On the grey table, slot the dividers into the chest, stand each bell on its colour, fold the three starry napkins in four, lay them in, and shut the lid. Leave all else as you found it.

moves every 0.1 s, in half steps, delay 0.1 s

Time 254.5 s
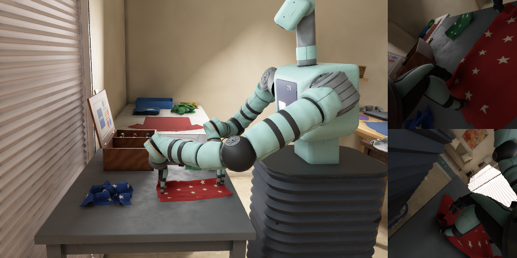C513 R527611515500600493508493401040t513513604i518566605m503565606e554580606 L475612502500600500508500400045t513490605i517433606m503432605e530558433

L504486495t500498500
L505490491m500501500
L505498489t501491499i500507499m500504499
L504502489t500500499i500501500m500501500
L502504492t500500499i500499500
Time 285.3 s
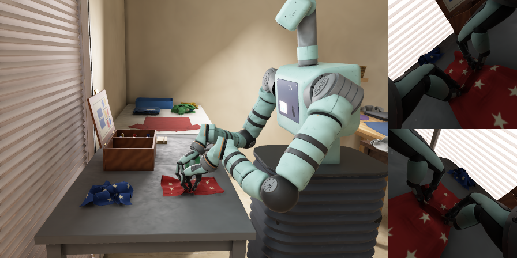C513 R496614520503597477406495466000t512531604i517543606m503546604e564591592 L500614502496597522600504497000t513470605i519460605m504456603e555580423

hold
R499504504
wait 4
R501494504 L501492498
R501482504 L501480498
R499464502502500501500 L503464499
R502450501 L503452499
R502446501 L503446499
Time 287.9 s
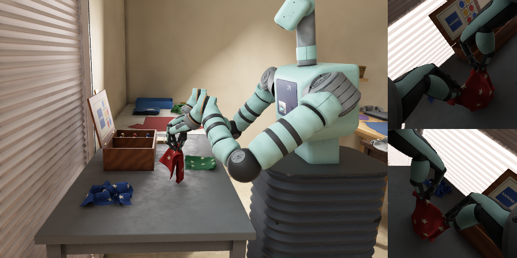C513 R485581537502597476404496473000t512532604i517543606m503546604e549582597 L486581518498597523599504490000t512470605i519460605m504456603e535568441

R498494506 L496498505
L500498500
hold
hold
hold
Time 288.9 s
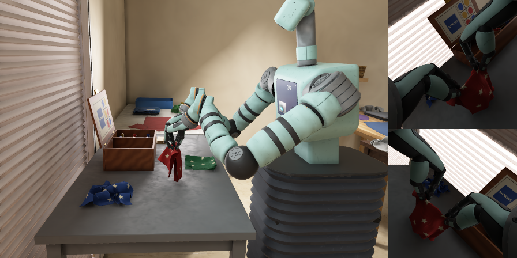C513 R483581539502597476404495474000t512532604i517543606m503546604e549582598 L485581520498597524599505489000t512470605i519460605m504456603e535567442

R518514497499500510500 L517514499501500511500
R523518499498500512500 L525518499500500513500
R531516501498500514500 L531516501498500512500
R535510501498500512500 L535510501498500512500
R537508501498500512500 L539508502498500512500e516516488
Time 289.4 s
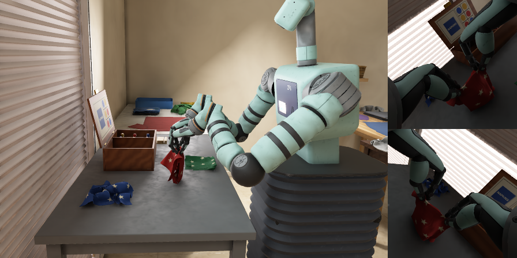C513 R488586539492597475404485474000t512532604i517543606m503546604e559586599 L489586521489597523598514489000t512470605i519460605m504456603e539572440

R537510503500500513500 L537510501498500512500
R537512503501500511500 L535512501499500510500
R537512501500500508500 L537512501500500508500
R537512501500500508500 L537512503500502508500
R535512502500500508500 L535512502500502508500
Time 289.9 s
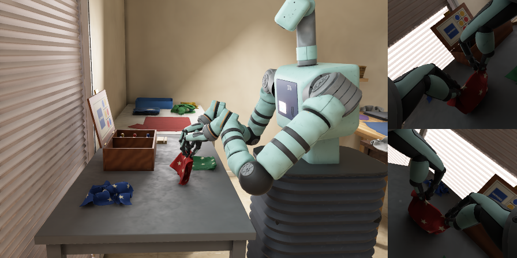C513 R498589540481595475407475475000t512532604i517543606m503546604e576591602 L500590521478595523596525489000t512470605i519460605m504456603e545578438

R533514502500500508500 L535514501500500508500
R533516502500500508500 L534516500500500508500
R533518502500500508500 L531518501500500508500e514510494
R531520501500500508500 L531520501500500508500e514508494
R531520501500500506500 L531520501500500508500e516510495
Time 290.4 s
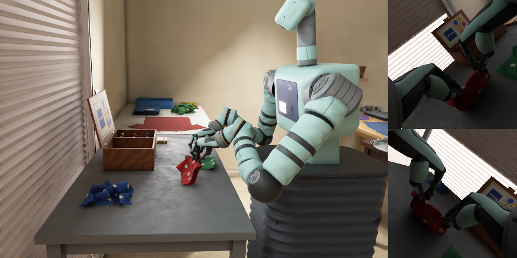C513 R506594540474593474409468475000t512532604i517543606m503546604e588591604 L508594522471593522594532488000t512470605i519460605m504456603e550581437

R531522501500500506500 L531520501500500506500e516512497
R529522501500500508500 L529522501500500506500e516512497
R529522501498498506500e551492499 L527524500498500506500e516510497
R527524502498500506500e546490500 L527524500498500506500e516508497
R525526501500500506500e542488500 L527524502500500506500e516508497
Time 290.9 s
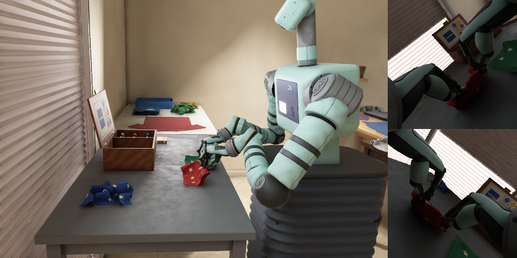C513 R514601541468591473411462475000t512532604i517543606m503546604e603589605 L515601522465591522592538488000t512470605i519460605m504456603e554584436

R525526501501500504500 L525526501501500504500e515508498
R525526501501500504500 L525526499499500504500e513508498
R523522501499500504500 L523522499499500504500
R521518500499500504500 L521516500501500504500
R516512501 L516512501
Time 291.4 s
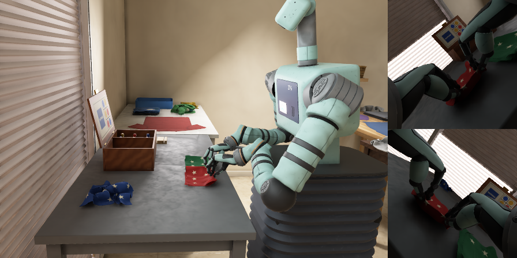C513 R520608541464589473413457475000t512532604i517543606m503546604e614586604 L522608523460589521590543488000t512470605i519460605m504456603e559587436

R512506502 L511508499
R506502500499500502500
L503498499
hold
hold
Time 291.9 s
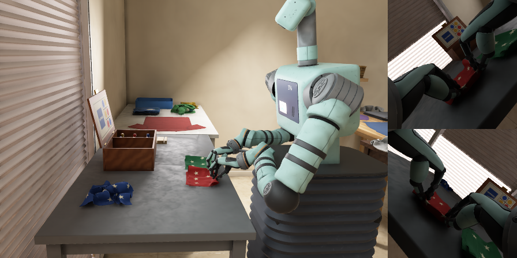C513 R523611542462588473414455475000t512532604i517543606m503546604e618585604 L524611523459589522589544488000t512470605i519460605m504456603e560588436

L503496499499500502500
hold
hold
hold
R504498499501500496500t503516493i499487494m500497498 L503498499501500496500t502482493i498512494m500501499
R506496500503500490500t502505498i500499499m500503500 L506498500500500492500t501493497i499500499m500495501
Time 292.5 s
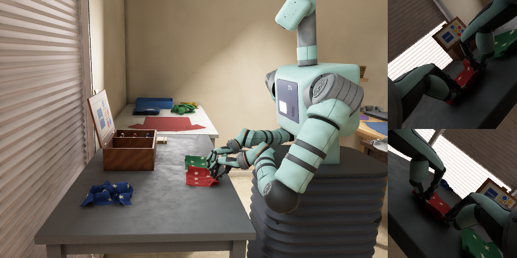C513 R523611542463589473414456475000t512532604i517543606m503546604e618585604 L524610523459589521589544488000t512470605i518460605m504456603e560588436

R508496500502500486500t501493500i501511500m500511501 L508498500500500485500t501506500i500486502m500488502
R510496501502500482500t501488501i501515500m500512501 L510496501502500482500t501511500i501482501m500486502
R510496501502500480500t501487501i500516500m500510501 L511496499502500482500t501513501i500484499e503502503
R513496500502500480500t500492500i500509499m500505500 L511496499502500482500t500508500i500492499e503502503
R511498499502500482500t500497500i500503500 L510498501502500482500t500503500i500498499e505504506
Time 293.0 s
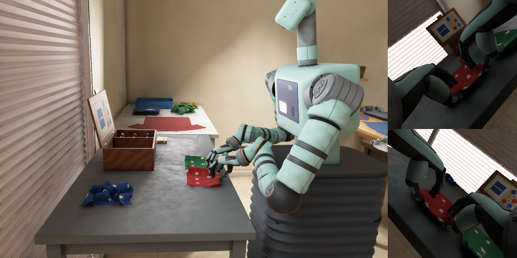C513 R525611542477594475408471475025t513521605i518558606m503558605e614585605 L527610523473594522595530488024t513479605i518442605m504442605e562589437

R508498500501500484500 L510498501501500484500e506504506
R508496500502500488500 L508498500500500487500
R506496500500500494500 L504496499500500492500
hold
R501496498501500498500
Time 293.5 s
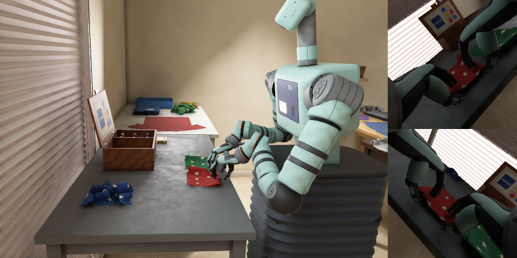C513 R527611542488596475405481474028t512519605i518559606m503559605e611586606 L529611524485596523598518488027t512481604i518441605m504441606e563590438

R501496498
hold
Rt500503500i500497500m500497500 Lt500497500i500502500m500503500
R500494500500500494500t501506499i500496499m500499500 L501488498502500494500t500496499i500501500m500502499
R496488499500500487500t500502500i500498500m500498500 L495478496502500488500t501490498i500505499m500503499
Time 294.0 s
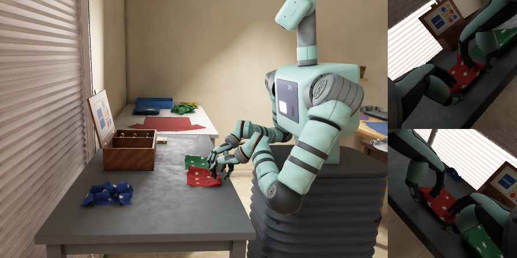C513 R527610542491596475405484474023t513522604i518557605m503558605e609587605 L529610524487596523598516489023t513479604i518443605m504443605e564590438

R490478497502500480500 L483468488500500485500t500499500i500500501m500501500
R485470495503500476500 L469460480498500485500t501495499i500503499m500502499
R472466489503498482500 L453460469496500492500t500504501i500499500m500500501e472484489
R455466482504496493500 L443466459494502505500i500499500e462474474
R441466475507496504500 L441470454493502508500m500499501e463470463
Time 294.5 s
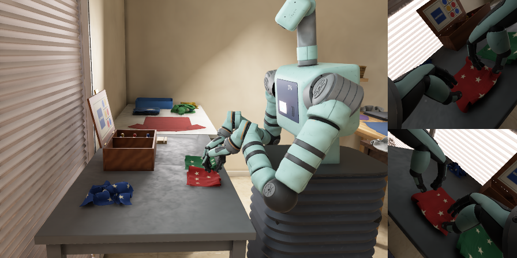C513 R521603540506597477404500473022t513522605i518557606m503557605e590592601 L518601517495598521599508488019t513476604i518444605m504444605e558586436

R434464471507498513500 L439472454493502508500
R430468468504498514500 L437478453493502508500
R428474467504496514500 L438482451495502511500
R427482467505496518500 L440488452496504513500
R425490464503496524500 L440494450495504517500e485462447
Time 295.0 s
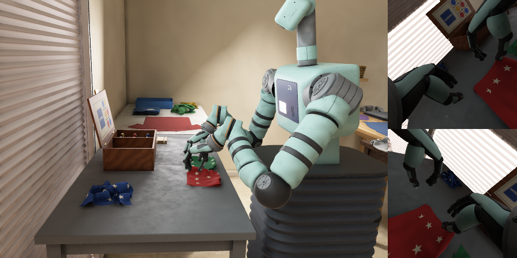C513 R500596532494598483405489470022t513522605i518557606m503557605e569593592 L500596504486598516597516484022t513478604i518443605m504443606e551577424

R426494462501496523500 L440496450495504517500e489462448
R428496463500496521500 L438498449497504516500e493464454
R428498463500496521500 L438498449497504516500e496466459
R427498465500496521500 L440498450495504515500e496470465
R427498465502494521500 L440496452497504518500e497472470
